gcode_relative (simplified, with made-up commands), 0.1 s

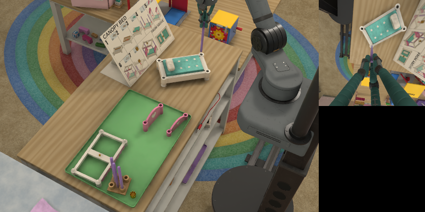R 511 -325 259, -1 2 -100, 58 81 1, 10. Base. Camera -32 1059 1496, 31 -54 -78, -87 -49 -1

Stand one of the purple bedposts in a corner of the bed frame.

G91 G1 X-0.2 Y-1.0 Z-2.1 A-0.3 B-0.1 C0.3 S0.0
